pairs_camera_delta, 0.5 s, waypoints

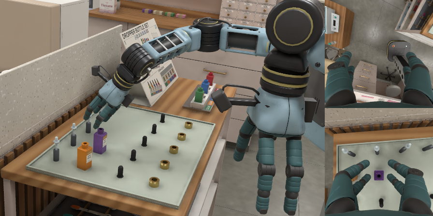R -186 26 1176, -56 68 47, 35 -32 88, 38, tips 19 -27 131, 19 27 131, -19 27 131, -19 -27 131. L 143 98 591, -10 92 38, -6 -38 92, 112, tips 19 66 131, 19 -66 131, -19 -66 131, -19 66 131. Base. Camera 1459, 10 -92 -38

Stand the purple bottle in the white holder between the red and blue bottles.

R: position x=-2 y=+19 z=+9 rotation rx=+0.0 ry=+0.5 rz=+0.1 grip=+1 thumb thumb_x=+0 thumb_y=+0 thumb_z=+0 index index_x=+0 index_y=+0 index_z=+0 middle middle_x=+0 middle_y=+0 middle_z=+0 ring ring_x=+0 ring_y=+0 ring_z=+0 | L: position x=+0 y=+0 z=+0 rotation rx=-0.1 ry=+0.0 rz=+0.0 | base forward=+0 left=+0 turn_left=+0.0
